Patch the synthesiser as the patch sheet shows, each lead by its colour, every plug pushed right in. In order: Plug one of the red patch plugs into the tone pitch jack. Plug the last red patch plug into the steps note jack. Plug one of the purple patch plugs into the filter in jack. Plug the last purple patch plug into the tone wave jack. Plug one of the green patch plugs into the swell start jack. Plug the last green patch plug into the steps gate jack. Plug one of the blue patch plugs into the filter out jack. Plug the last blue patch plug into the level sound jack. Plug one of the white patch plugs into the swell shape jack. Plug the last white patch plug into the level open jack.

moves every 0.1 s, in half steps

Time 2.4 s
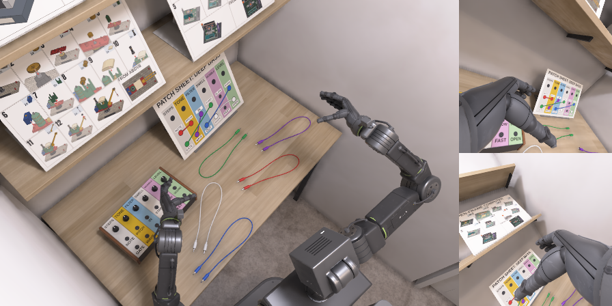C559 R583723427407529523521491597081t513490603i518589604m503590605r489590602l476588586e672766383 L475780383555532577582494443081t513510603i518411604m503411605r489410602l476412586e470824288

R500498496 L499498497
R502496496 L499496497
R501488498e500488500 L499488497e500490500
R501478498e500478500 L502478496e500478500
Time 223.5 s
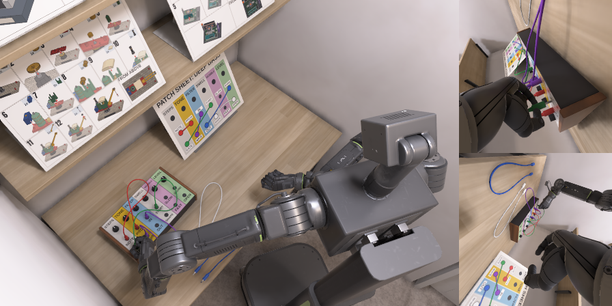C559 R551803409442536573421497439012t514522590i514557592m506537562r491533556l482533550e651767435 L433827351419539543455505411002t514472589i516453591m506462553r492464547l482465542e478738318

L501500498
L501498498
L501494498
L503490499
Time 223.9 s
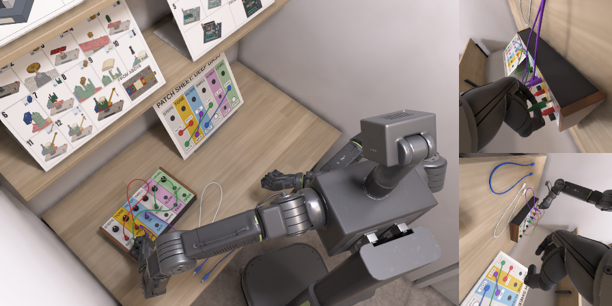C559 R550804409442536573421497439012t514522590i514557592m506537562r491533556l482533550e651767435 L432826350419540543455505411002t515472590i516453591m506462553r492464547l482465542e478738318

L503488499
L503486497t503483490i504516489
Lt501488494i502512493m500500499
L504494495t501493497i502508496
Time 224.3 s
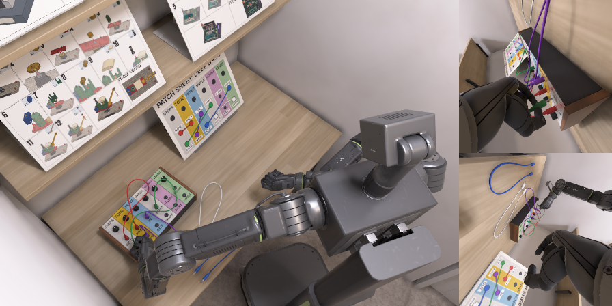C559 R551803409442536573421497439012t514522590i514557592m506537562r491533556l482533550e651767435 L433825350419540543455505411002t517471590i516453591m506462552r492464547l482465542e478736317

L504502495
L504508495i500509495
L503510497i500509494m500500501
L503508499
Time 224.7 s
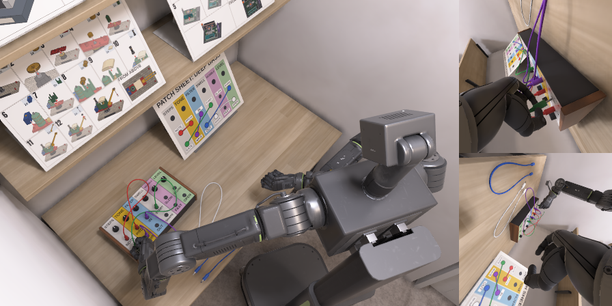C559 R550803409442536573421497439012t514522590i514557592m506537562r491533556l482533550e651767435 L433826350419539543455505411002t517472590i516453592m506462552r492464547l482465542e478737317

L504506500
Lt500490496i497511493
L502504496t501488494i496513490
Lt500486492i496514491
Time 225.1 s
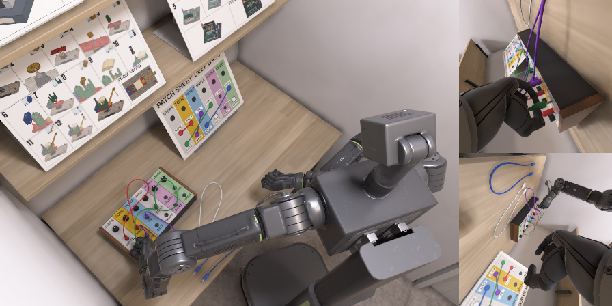C559 R551804409442536573421497439012t514522590i514557592m506537562r491533556l482533550e651767435 L433827350419539543455505411002t515472590i518453592m506462553r492464547l482465542e478738318

Lt501487493
L503498499t501491496i501510495m500500499
hold
hold
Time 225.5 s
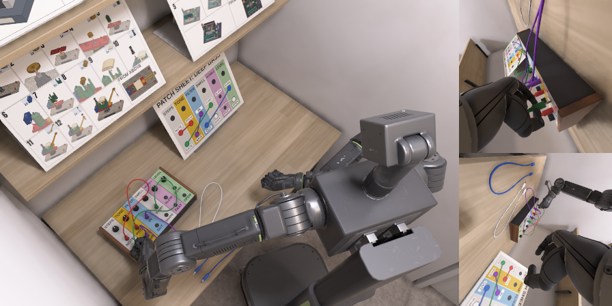C559 R551803409442536573421497439012t514522590i514557592m506537562r491533556l482533550e651767435 L433827350419539543455505411002t514472590i515453592m506462552r492464547l482465542e478738318

hold
hold
L501500498
hold
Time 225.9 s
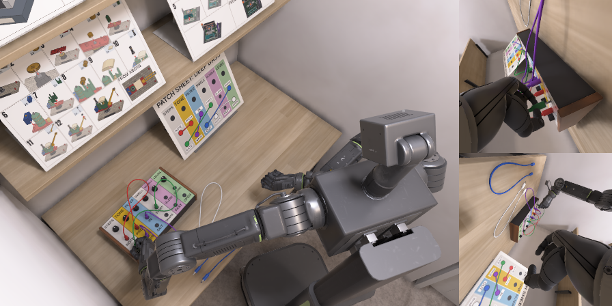C559 R551803409442536573421497439012t514522590i514557592m506537562r491533556l482533550e651767435 L433827350419539543455505411002t514472590i516453592m506462552r492464547l482465542e478738318

L499502497
L500504496t502490495i502511493m500500501
L498508495t502491496i502510494
L498510495t502490495i502511493
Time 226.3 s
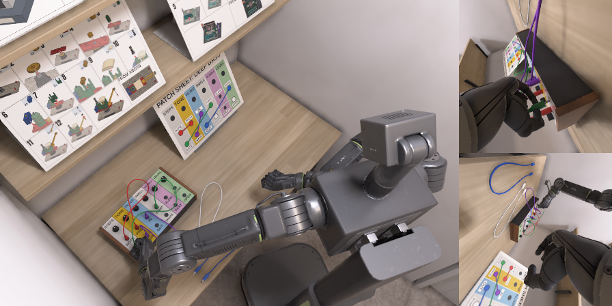C559 R551803409442536573421497439012t514522590i514557592m506537562r491533556l482533550e651767435 L432828349419539543455505411002t514472590i517453592m506462553r492464547l482465542e479739318

L498512495t502488495i502513492
L498514495t502486493i502515490
L498518495t503484492i504516489
L498520495t503483490i504518487
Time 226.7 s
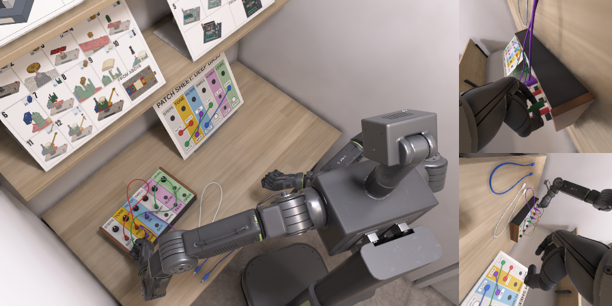C559 R551803409442536573421496439012t514522590i514557592m506537562r491533556l482533550e651767435 L432829349419539543455505411001t513470589i515452592m506462553r492464547l482465542e479741319

L500522496t504482490i505520485
L500524496
L497524497i505520486
L498522495
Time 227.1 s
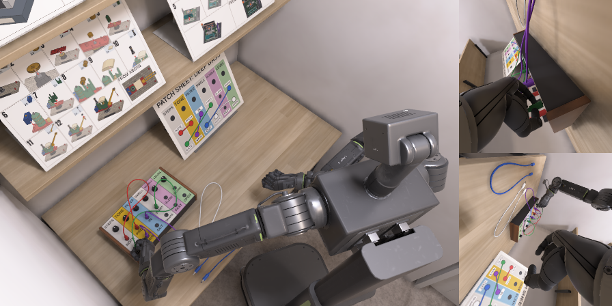C559 R551804409442536573421496439012t514522590i514557592m506537562r491533556l482533550e651767435 L432831349419539543455505411000t511470589i515452592m506462553r492464547l482465542e479744320

hold
L498514495
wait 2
L498510495t506486492i504517489
L497508497t502494498i501507497
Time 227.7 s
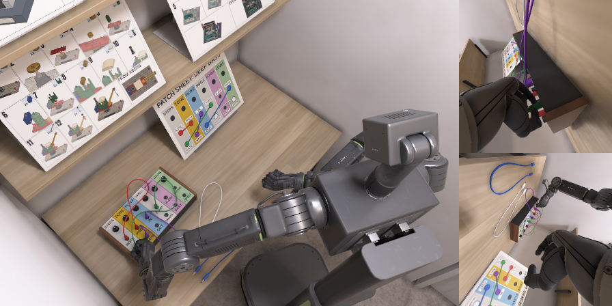C559 R551803409442536573421496439012t514522590i514557592m506537562r491533556l482533550e651767435 L432831349419539543455505411000t510470589i515452592m506462553r492464547l482465542e479745320

L499504497t500501500i500501500
L501500498t500502500i500499500
L502494501t500503500
L504490502t500503500i500499499
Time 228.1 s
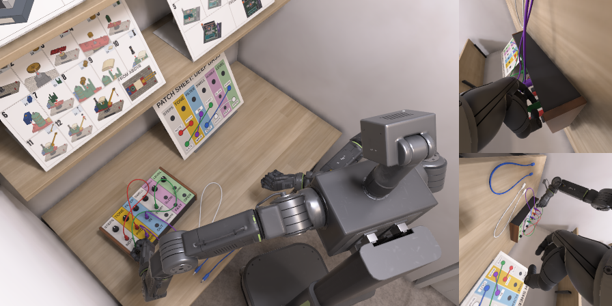C559 R550804409442536573421497439012t514522590i514557592m506537562r491533556l482533550e651767435 L432832349419540543455505411003t510471588i515449593m506462553r492464547l482465542e479744319

Lt500505501i499496499m500500501r500500501l500500501
L507490499t502506502i499493499m500501504r500501504l501502502
L511492496t503504501m500500505r500501503l500501503
L514492493t503503501i500497500m500500505r500502505l500502505
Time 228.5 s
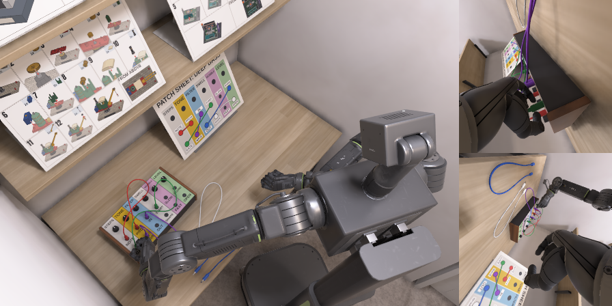C559 R551803409442536573421497439012t514522590i514557592m506537562r491533556l482533550e651767435 L433830349419539543455505411012t512477590i514443592m506463556r492465549l482466544e479742319

L522490490m499500505r500500503
L530482487t501501501i500501500r500499503
L538464482m500501503r500500502
L542440479t501500500l501500501
